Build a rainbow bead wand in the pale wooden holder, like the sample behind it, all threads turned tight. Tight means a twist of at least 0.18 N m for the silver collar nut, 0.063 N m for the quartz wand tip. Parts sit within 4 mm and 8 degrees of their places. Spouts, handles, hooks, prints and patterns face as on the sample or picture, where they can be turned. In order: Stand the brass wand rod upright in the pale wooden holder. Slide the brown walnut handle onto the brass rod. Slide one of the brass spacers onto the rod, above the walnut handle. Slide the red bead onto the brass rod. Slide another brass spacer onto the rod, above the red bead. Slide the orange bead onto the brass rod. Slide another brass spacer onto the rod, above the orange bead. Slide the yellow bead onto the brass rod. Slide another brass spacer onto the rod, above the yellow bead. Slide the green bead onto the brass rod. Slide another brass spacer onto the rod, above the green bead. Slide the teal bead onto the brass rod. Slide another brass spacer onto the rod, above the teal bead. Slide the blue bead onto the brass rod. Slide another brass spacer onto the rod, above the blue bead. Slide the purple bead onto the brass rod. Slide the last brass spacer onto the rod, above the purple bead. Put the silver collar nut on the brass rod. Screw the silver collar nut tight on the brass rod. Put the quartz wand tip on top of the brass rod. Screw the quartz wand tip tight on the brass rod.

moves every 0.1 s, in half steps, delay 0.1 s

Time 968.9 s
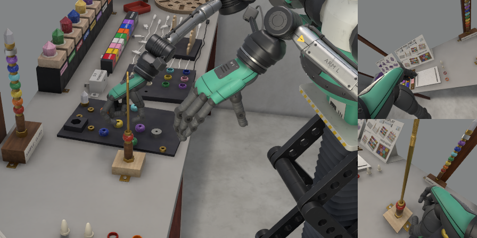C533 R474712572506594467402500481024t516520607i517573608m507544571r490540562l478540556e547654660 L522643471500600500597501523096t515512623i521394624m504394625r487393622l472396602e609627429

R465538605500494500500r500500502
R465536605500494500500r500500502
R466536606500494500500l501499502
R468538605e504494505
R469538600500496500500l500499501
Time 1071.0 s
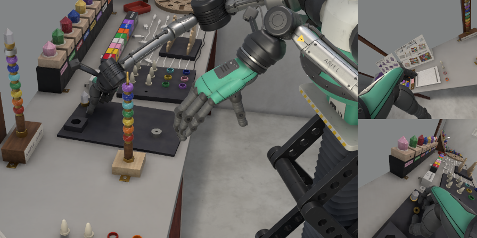C533 R446732622466594500500500600017t517524607i517568608m507544574r490541565l479539559e531657636 L522643471500600500597501523096t515512623i521394624m504394625r487393622l472396602e609627429

R502518503t500502499i500495500
Rt500502499i501495500
R500502500t500502500i501495500
Rt500503500i501495500
Rt500504500i500495500
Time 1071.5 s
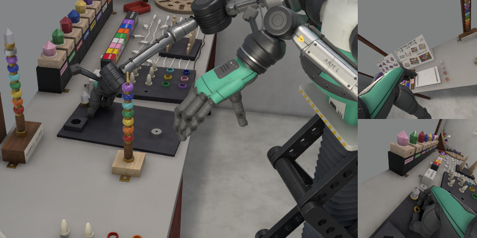C533 R446735622466594500500500600008t518529606i518561608m507544574r490541565l479539559e531658635 L522643471500600500597501523096t515512623i521394624m504394625r487393622l472396602e609627429

Rt500504500i500495500
R500500500t500501499i500498499
Rt500503498i501496497m500500498r500500499l500500499
R500502500t500504497i501495496m500500497r500500497l500500497
Rt500506497i501493496m500500497l501500497
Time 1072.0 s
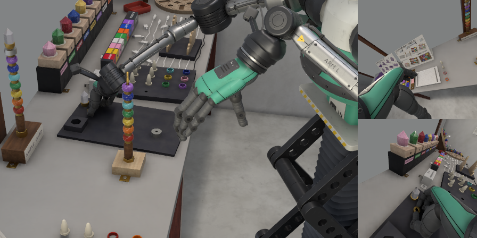C533 R446735622466594500500500600006t518531607i518559608m507544573r490541565l479539559e531658635 L522643471500600500597501523096t515512623i521394624m504394625r487393622l472396602e609627429

R500498500i502492496m500500497r500500497
R500484500i501492497m500500497r500500497l501501498
R502466499500496500500t499503498i501494497m500500497l500500498
R506450491500484500500t499502499i501495498m500500497r500500497l500500498
R513442483500470500500r500501498l500501499e512466553
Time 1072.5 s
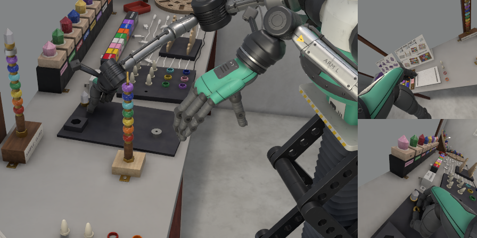C533 R446729621466594498495500600005t518531607i518559609m507544567r490541560l479539554e532656639 L522643471500600500597500523096t515512623i521394624m504394625r487393622l472396602e609627429

R519442471500462500500
R521446465500462500500t500502498i501495497
R522452459500462500500t500503498i501494497m500501499l500501499
R521450457500462500500t500504497m500501498r499501499
R522450459500462500500t500503498r499501498l500501499
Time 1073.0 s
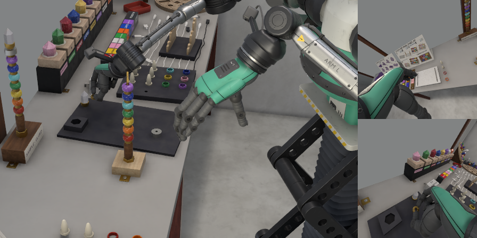C533 R451717613468594488465500594005t518531607i519559609m507544566r490542559l479541553e535650649 L522643471500600500597500523096t515512623i521394624m504394625r487393622l472396602e609627429

R522450459500462500500i500495497r500501499
R522450459500462500500t499502498m500500501
R522450459499462498500r500500501l501499501
R522450459499462498500m500499502
R522450459500462500500r500499501
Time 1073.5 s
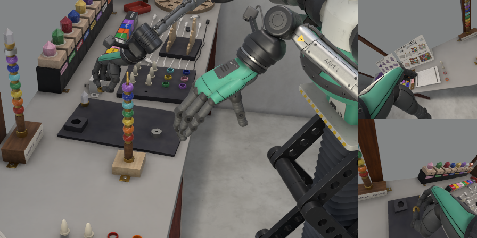C533 R458703601475594477433500575005t517532607i518559609m507544566r490542558l479541553e541643658 L522643471500600500597500523096t515512623i521394624m504394625r487393622l472396602e609627429

R524450458500462500500e511472519
R522450459500462500500e513476518
R522450459500462500500e512478516
R522452459500462500500
R522452459500462500500
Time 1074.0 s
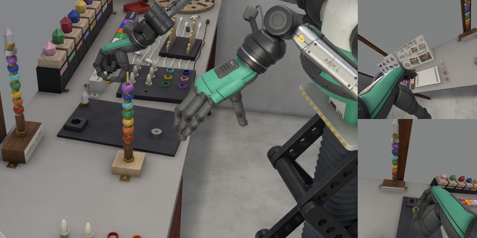C533 R464691591482594471414499551005t517532607i518559609m507544567r490542559l479541553e543638662 L522643471500600500597501523096t515512623i521394624m504394625r487393622l472396602e609627429

R521448457499462498500
R521448457499462498500
R521450457500462500500
R521450457500462500500
R521450457500462500500
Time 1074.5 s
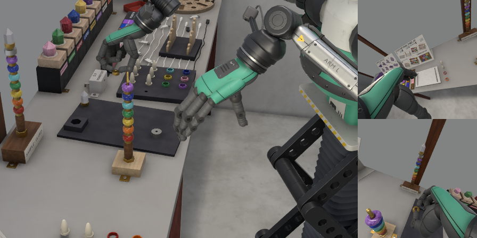C533 R470678580493594467402500519005t517532607i518559609m507544567r490542559l479541553e544635664 L522643471500600500597501523096t515512623i521394624m504394625r487393622l472396602e609627429

R523450456500462500500
R523452456500462500500
R521454450497466500500
R518460447499474498500
R515472449500484500500
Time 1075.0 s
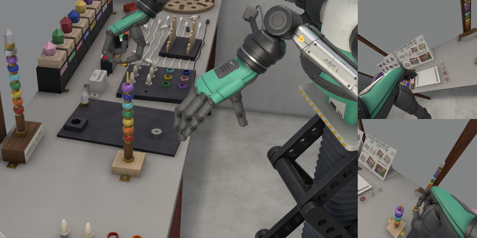C533 R476666568504594466401500487005t517532607i518559609m507544567r490542559l479541553e542632662 L522643471500600500597501523096t515512623i521394624m504394625r487393622l472396602e609627429

R509484459
R505494476
R501498492e495492494
hold
hold
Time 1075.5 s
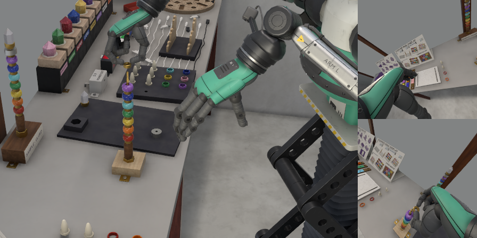C533 R478663561506594467402500482005t517532607i518559609m507544567r490542559l479541553e538631657 L522642471500600500597501523096t515512623i521394624m504394625r487393622l472396602e609626429

hold
hold
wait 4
R501498494
R501500487
R499500486
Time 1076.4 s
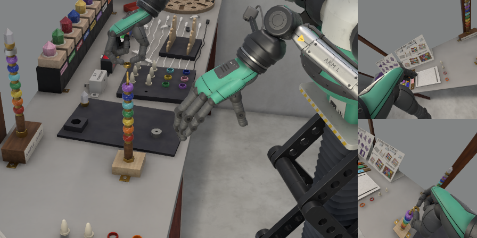C533 R478663561506594466402500482005t517532607i518559609m507544567r490542559l479541553e538631657 L522643471500600500597501523096t515512623i521394624m504394625r487393622l472396602e609627429

R499504488
R499506496
R499512498
R500514500
R502518499
